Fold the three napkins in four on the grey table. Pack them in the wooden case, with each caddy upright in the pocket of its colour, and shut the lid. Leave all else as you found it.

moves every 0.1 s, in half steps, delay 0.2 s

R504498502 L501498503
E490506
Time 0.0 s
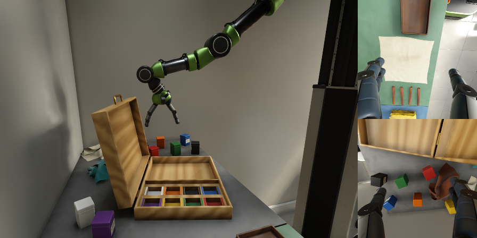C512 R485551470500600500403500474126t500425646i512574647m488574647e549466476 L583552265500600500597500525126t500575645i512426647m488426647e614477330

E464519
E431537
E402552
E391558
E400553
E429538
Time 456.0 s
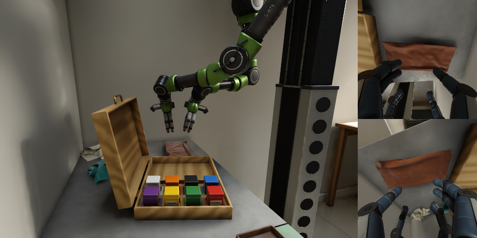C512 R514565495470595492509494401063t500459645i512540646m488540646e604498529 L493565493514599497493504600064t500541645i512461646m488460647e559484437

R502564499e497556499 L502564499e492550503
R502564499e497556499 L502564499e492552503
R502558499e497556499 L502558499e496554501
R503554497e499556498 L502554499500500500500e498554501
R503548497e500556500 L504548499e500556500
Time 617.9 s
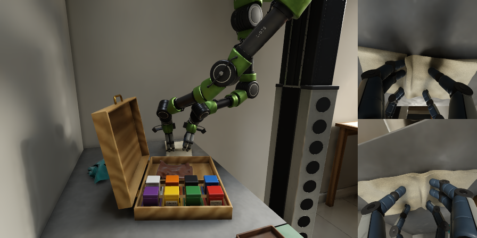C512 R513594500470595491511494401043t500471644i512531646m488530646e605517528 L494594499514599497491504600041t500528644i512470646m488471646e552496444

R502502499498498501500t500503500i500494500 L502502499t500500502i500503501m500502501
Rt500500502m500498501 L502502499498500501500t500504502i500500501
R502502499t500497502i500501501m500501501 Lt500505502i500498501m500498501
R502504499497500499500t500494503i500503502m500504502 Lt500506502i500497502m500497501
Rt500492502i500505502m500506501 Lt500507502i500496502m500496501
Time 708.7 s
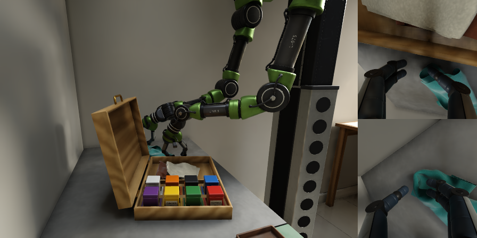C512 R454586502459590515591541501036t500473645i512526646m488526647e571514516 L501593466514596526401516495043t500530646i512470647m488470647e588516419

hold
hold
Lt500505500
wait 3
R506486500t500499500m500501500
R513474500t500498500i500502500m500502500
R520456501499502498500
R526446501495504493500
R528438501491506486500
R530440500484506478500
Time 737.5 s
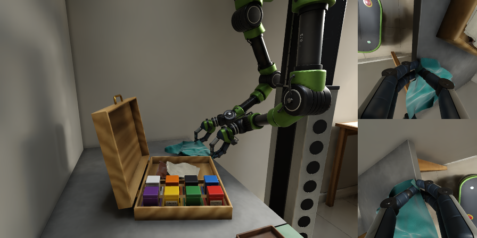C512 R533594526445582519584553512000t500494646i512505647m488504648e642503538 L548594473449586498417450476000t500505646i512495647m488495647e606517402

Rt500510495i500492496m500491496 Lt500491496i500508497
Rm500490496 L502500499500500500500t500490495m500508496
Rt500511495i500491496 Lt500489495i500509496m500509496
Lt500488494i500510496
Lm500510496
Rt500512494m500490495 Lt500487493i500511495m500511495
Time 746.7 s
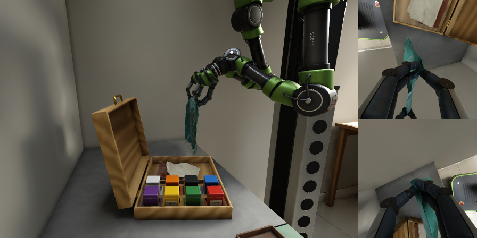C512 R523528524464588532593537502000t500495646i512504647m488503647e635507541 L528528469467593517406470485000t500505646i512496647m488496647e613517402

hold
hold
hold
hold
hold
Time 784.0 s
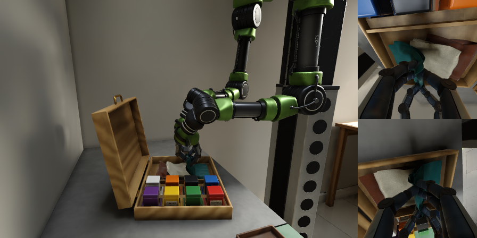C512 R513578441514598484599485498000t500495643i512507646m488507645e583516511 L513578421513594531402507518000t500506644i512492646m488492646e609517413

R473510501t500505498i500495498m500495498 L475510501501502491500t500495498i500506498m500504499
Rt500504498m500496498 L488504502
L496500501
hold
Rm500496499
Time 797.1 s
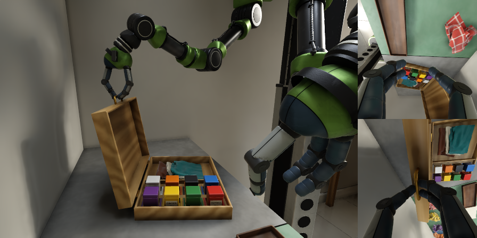C512 R453513410495599487600505501002t500490645i512509647m488509646e537480473 L538533308486594531404494472046t500532646i512469647m488469647e590508374

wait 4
R503494503
hold
hold
R507492502498500501500
R513490502
R522490503497500503500
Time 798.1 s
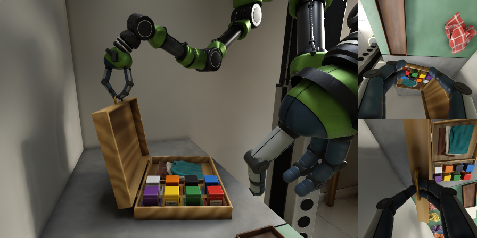C512 R453513410495599487600505501001t500491645i512509646m488510646e538480473 L538533308486594531404494472046t500532646i512469647m488469647e590508374

R530488502498500505500
R539488503498500507500
R546486503501500508500
R554486504501500510500
R561484504500500511500
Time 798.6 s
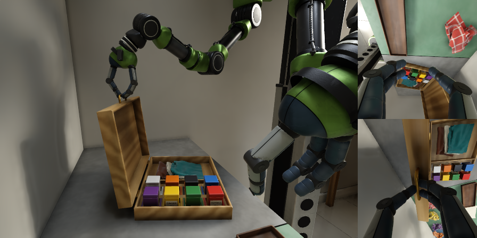C512 R458512410493599485600508501001t500491645i512509646m488510646e541484474 L538533308486594531404494472046t500532646i512469647m488469647e590508374

R565486504500500511500
R569488503500500511500
R572490504500500513500t500514494i500487494m500488495
R573492504498500513500
R573494504498500513500
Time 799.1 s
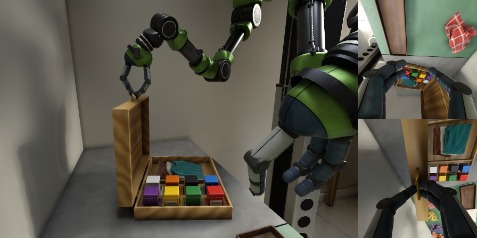C512 R469511410485598486599515501001t500491645i512509647m488510646e549492476 L537533308486594531404494472046t500532646i512469647m488469647e590508374

R573498504500500513500
R573500504500500513500
R573502504500500513500
R572506504500500513500
R572508504500500513500
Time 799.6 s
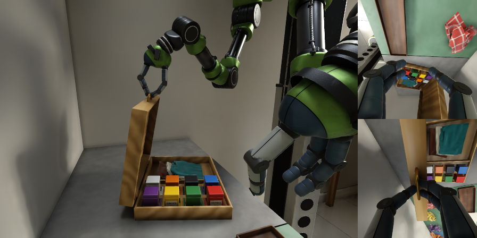C512 R482511411477596485597524501001t500491645i512509647m488510646e560500479 L537533308486594531404494472046t500532646i512469647m488469647e590508374

R572510504500500513500
R572512504500500513500
R572516504500500511500
R570520505500500511500
R570522505500500513500t500513494i500486493m500486494
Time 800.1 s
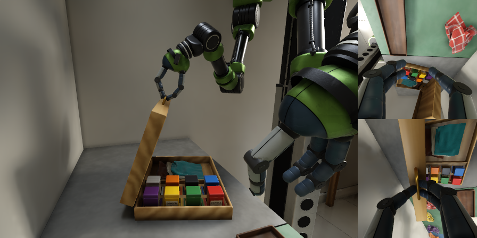C512 R495514411468594486595532501001t500492645i512509647m488510647e570506484 L537533308486594531404494472046t500532646i512469647m488469647e590508374

R567524504500500513500
R563528505500500513500
R559528504500500511500
R553526505499500509500
R542522504499500509500
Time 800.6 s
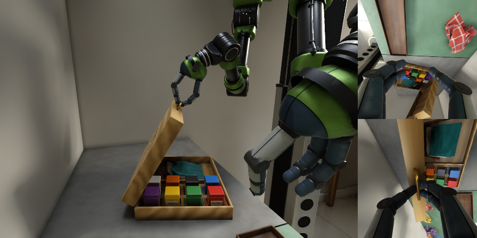C512 R507519411461591485592540501001t500492645i512509647m488510647e579510490 L538533308486594531404494472046t500532646i512469647m488469647e590508374

R529514504
hold
hold
hold
hold
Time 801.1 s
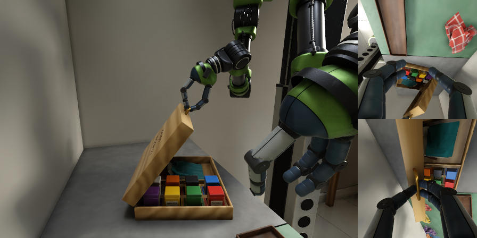C512 R514523411456589485590544501001t500492645i512509647m488510647e583513494 L538533308486594531404494472046t500532646i512469647m488469647e590508374

R508506504
R516514503501500502500
R527522503501500504500
R536528504502500506500
R542534504501500508500
R548536504500502511500
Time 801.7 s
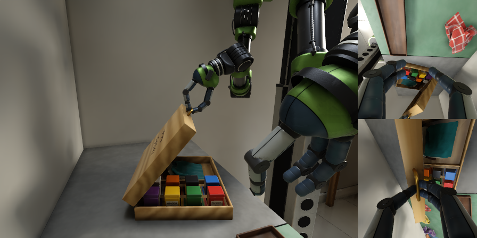C512 R516525411456588485589545501000t500492645i512508646m488509646e584513495 L538533308486594531404494472046t500532646i512469647m488469647e590508374

R554538504498500513500
R557540505498500513500
R556542503498500513500t500510496i500492497m500490495
R554544504498500513500
R550548503500500513500
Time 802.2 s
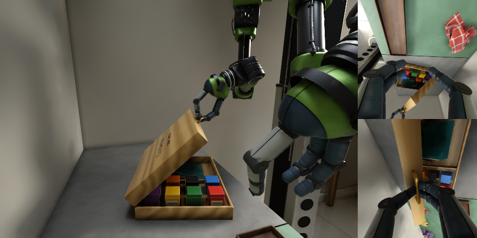C512 R524533411449585486586551501000t500494644i512504644m488506645e589515500 L537533308486594531404494472046t500532646i512469647m488469647e590508374

R548550504500500513500
R546552503500500513500
R546552503498500513500t500510495m500490495
R544554504498500513500
R542556504498500513500
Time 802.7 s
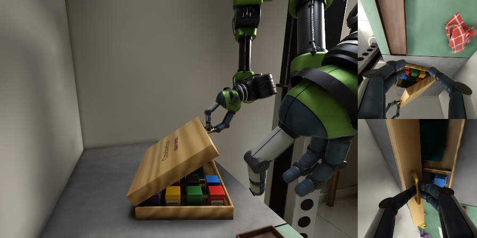C512 R533543411442580486581559501000t500495644i512503644m488505645e592516504 L538533308486594531404494472046t500532646i512469647m488469647e590508374

R539556503498500513500
R537558502500500513500
R535558502500500513500
R531558504500500511500
R529558503498500511500
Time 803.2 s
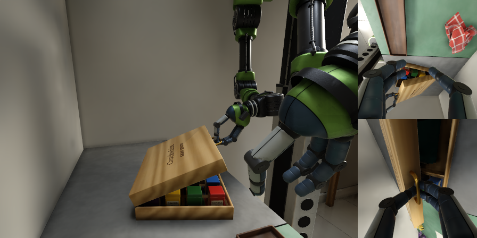C512 R539554411436575486576565501000t500496644i512503644m488505645e594516505 L538533308486594531404494472046t500532646i512469647m488469647e590508374

R527558503498500511500
R522556503500500511500
R520552503500500511500
R518548502499500509500
R516544503499500509500t500512494
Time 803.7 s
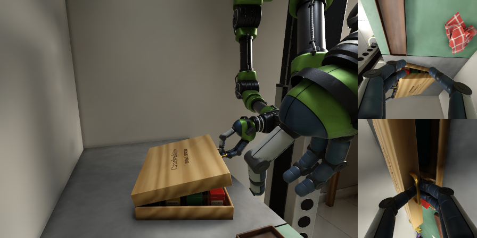C512 R544566411429569486570572500000t500496644i512503644m488505645e595515503 L538533308486594531404494472046t500532646i512469647m488469647e590508374

R511540502500500506500
R511534502500500506500
R510528503
R508522504499500504500
R505514502
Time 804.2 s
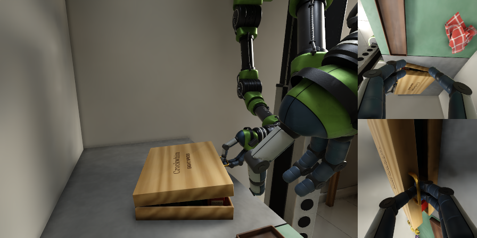C512 R546574411426565486566575500000t500497644i512503644m488505645e596514498 L538533308486594531404494472046t500532646i512469647m488469647e590508374

R505506502m500491496
hold
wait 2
R503500503
R503504503
R503508503
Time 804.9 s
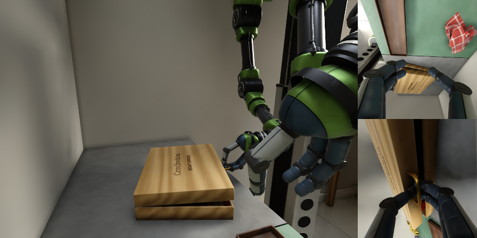C512 R547578411424564486564576500000t500497644i512503644m488505645e596513495 L538533308486594531404494472046t500532646i512469647m488469647e590508374

R503510503
R503510503
R503510503i500492497
R503512503
R503512503
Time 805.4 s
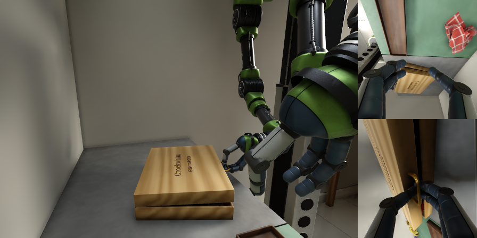C512 R547579411424564486564576500000t500497643i512503644m488505645e596513494 L538533308486594531404494472046t500532646i512469647m488469647e590508374

R503510503
R503510503
R503508501
R503508503
R503506501
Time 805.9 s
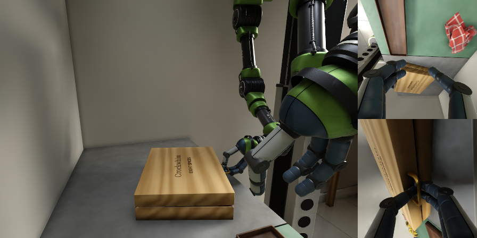C512 R547582411424564486565576500000t500497643i512503645m488505645e596512492 L538533308486594531404494472046t500532646i512469647m488469647e590508374

R503506503
R503506503t500511494
R503506503m500492497
R503494501
hold
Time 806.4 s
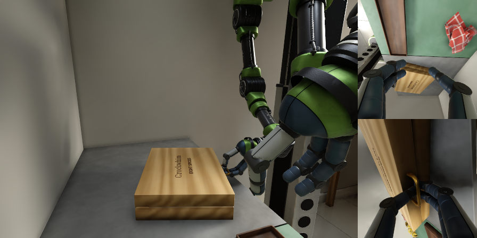C512 R547584411424564486565576500000t500497643i512503645m488503644e597512490 L538533308486594531404494472046t500532646i512469647m488469647e590508374

hold
hold
Ri500492496
hold
hold
hold
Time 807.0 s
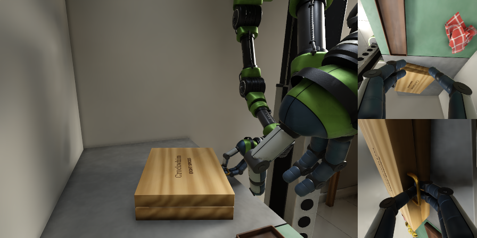C512 R547583411424564486565576500000t500497644i512503645m488504645e596512491 L538533308486594531404494472046t500532646i512469647m488469647e590508374

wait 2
R503498501t500506497i500496498m500496498
R503500503t500499501i500501501m500501501
Rt500491502i500509502m500509502
Rt500489501i500511501m500510501
Rt500490501i500510501
Rt500491501
Rt500491502
Rt500491502
Rt500490503
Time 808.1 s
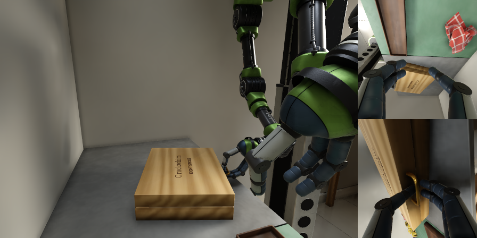C512 R548583411425564486565576500007t500490644i512514646m488514646e597512490 L538533308485594531404494472046t500532646i512469647m488469647e590508374

Rt500491503
R499496503t500491503
R501496502
hold
R501496502t500492502
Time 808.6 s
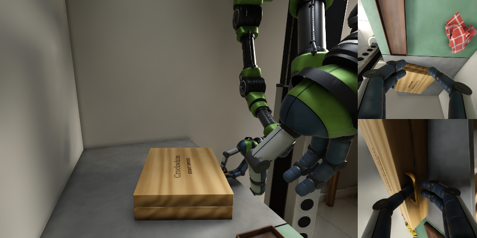C512 R548583411425564486565576500012t500485645i512514647m488514646e597512491 L538533308485594531404494472046t500532646i512469647m488469647e590508374

R503494503t500491502i500502500m500503500
R503494503t500490502
R503494503i500502500
R503492503
R505492502t500490501i500504500m500503500
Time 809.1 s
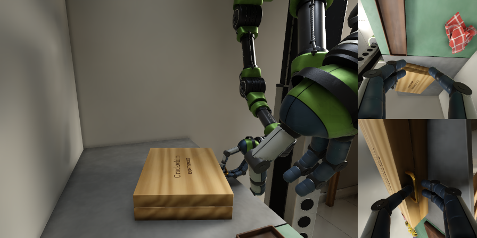C512 R548583411425564486565576500018t500481646i512516647m488516646e597512491 L538533308485594531404494472046t500532646i512469647m488469647e590508374

R508490504i500503500
R512488504t500488501i500506500m500505500
R517484507i500504500
R524478506t500489500i500506500m500506500
R529474509t500493500i500504500
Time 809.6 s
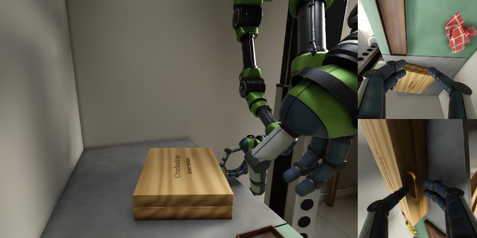C512 R550581412425564486565576500030t500473646i512520647m488520646e597513492 L538533308486594531404494472046t500532646i512469647m488469647e590508374

R536466511t500501499i500505500m500505500
R538452516499500496500t500505499i500503500
R534438524499502492500t500503499i500505500m500505500
R526424531498504488500t500501500
R515416537497504486500t500497500i500505500m500505500
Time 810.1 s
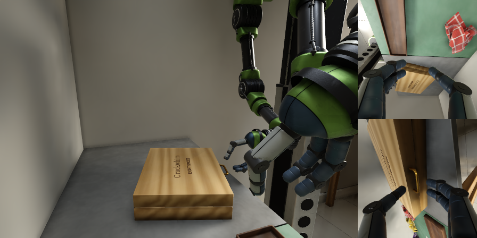C512 R556575413425565486565576500041t500469646i512527647m488527646e598514497 L538533308486594531404494472046t500532646i512469647m488469647e590508374

R506410540497506486500
R500406542497506486500t500495500i500505500m500505500
R496404544497506486500
R493406547499506485500t500496500i500505500m500505500
R492410548499506485500t500497500
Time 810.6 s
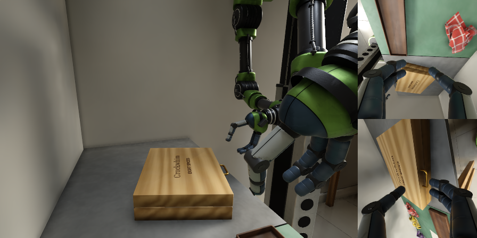C512 R558559420431571487572569497050t500465646i512533647m488533646e596517510 L538533308486594531404494472046t500532646i512469647m488469647e590508373

R491420546498504488500t500497500i500504500m500504500
R493434539499504490500i500502500
R494450530
hold
R500484511
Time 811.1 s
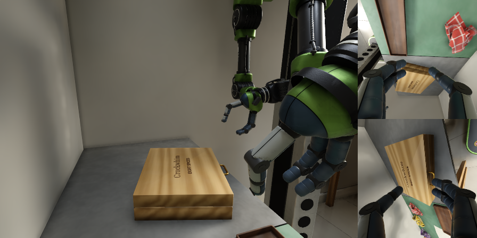C512 R557543428438577487578562494059t500461646i512537647m488538646e595518519 L538533308486594531404494472046t500532646i512469647m488469647e590508373

hold
hold
hold
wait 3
R501502502
hold
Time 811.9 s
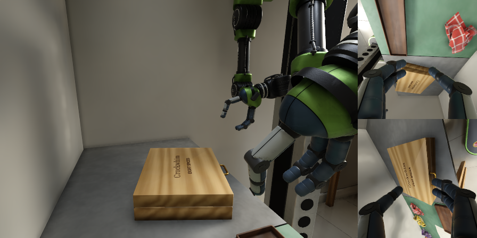C512 R556540430438578488579561493059t500461646i512537647m488538646e595518521 L538533308486594531404494472046t500532646i512469647m488469647e590508373

hold
hold
hold
hold
hold
hold
